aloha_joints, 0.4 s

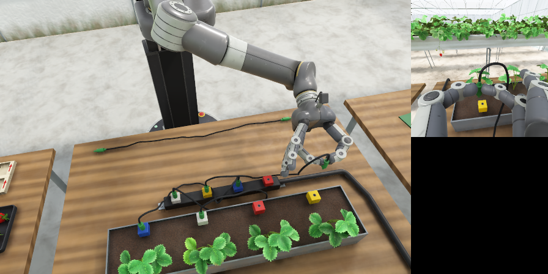R joints 11 85 64 91 50 -104 62, 820 239 1043, 95 -23 -23, -25 -97 -6, 5, tips 0 -16 157, 30 95 177, 0 13 160, -30 100 174. Torso joints 876. Base. Camera 1091 -137 1621, -61 15 -78, 30 95 -5
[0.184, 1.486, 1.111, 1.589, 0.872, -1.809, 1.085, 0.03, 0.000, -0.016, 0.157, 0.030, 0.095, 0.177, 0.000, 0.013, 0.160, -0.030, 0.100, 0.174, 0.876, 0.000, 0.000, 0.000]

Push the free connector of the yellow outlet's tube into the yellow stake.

[0.156, 1.541, 0.985, 1.471, 0.701, -1.673, 1.082, 0.00, 0.000, 0.004, 0.144, 0.030, 0.095, 0.177, 0.000, -0.018, 0.138, -0.030, 0.096, 0.176, 0.876, 0.000, 0.000, 0.000]
